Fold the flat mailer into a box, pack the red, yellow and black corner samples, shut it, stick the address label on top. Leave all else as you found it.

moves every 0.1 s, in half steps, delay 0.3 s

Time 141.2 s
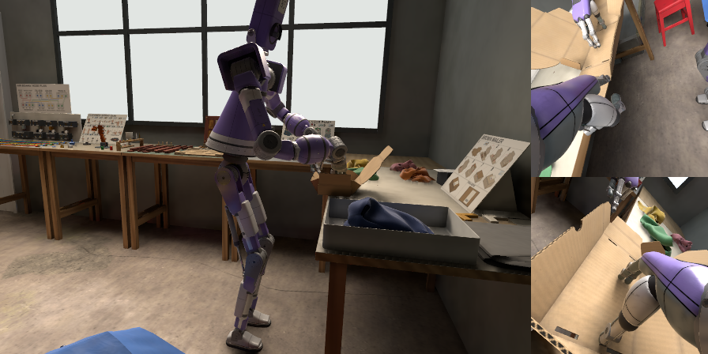C512 R581591623511599498529499596092t515493624i523600625m506600625r490540566e502540578 L562593709498600508468492595000t531422596i527357598m505460564r490462558e512504770

L500496460
Ri500498500 L503496476
Rm500498502
hold
hold
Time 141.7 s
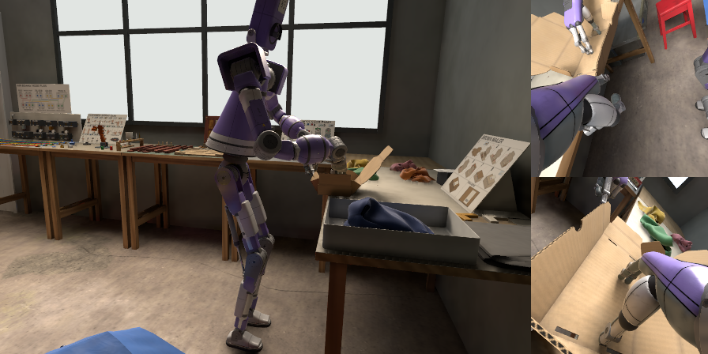C512 R581591623511599498529499596092t515493624i523601625m507600625r490540566e502540578 L558594701498600507467493594000t531422596i527356596m505460564r490462558e509508769

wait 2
L502502502
Rm499499501
Ri501500500
L500502500
hold
L506498498
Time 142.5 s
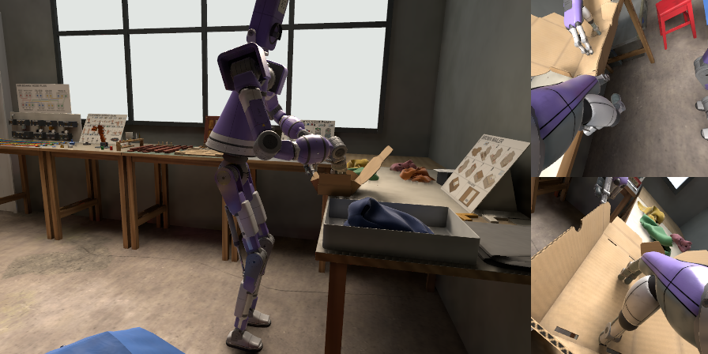C512 R581591623512599498529498596092t515493624i524600625m507600625r490540566e502540578 L558594701498600507468493594000t531422596i527356596m505460564r490462558e509508769

L528488492502500500500
L553478487504502502500
L569474480508506504500
Ri500500501 L571478474510510503500i500495493
Rm499499500 L566482462510514503500
L557486451512516503500i498495493
Rt502507501 L540490438512518503500i498495493
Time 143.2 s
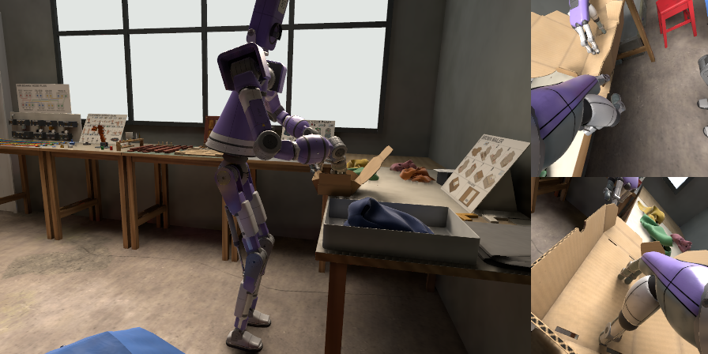C512 R581591623512599498529498596092t515493624i524600625m507600625r490540566e502540578 L568590698497599511471489595000t531422596i528356597m505460564r490462558e517514764

Ri500500499 L522496431510520501500i498496493
L500502430506522500500
Ri500500499m499498501 L482508437502522500500i501498496
L482508461500514500500i504498497
L495504490i506499497
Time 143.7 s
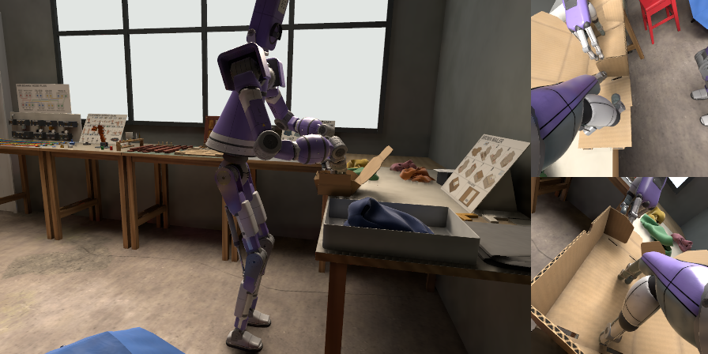C512 R581591622511599498529499596092t515494624i524601625m506601625r490540566e502540578 L578587684497598520487479597001t531422596i525350589m505460564r490462558e529524749

L520504535494492500500i507500499
L538508574490482499500i505502502
Ri500499501 L530514602484474499500i501501502
Rt502507502 L507518612480472497500i497501502
L474526608476474495500i495501502
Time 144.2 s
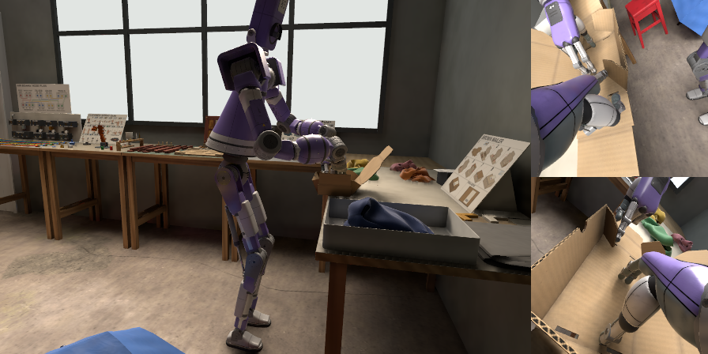C512 R581591623511599498529499596092t515493624i524601625m506601625r490540566e502540578 L578588682499598519491481598001t531422596i531351590m505460564r490462558e529524750

L452536601473474492500i496503504e413452561
L445546583473476490500e410474537
L448554567473476490500i499502502
L457568551477480491500
L472572532486486493500
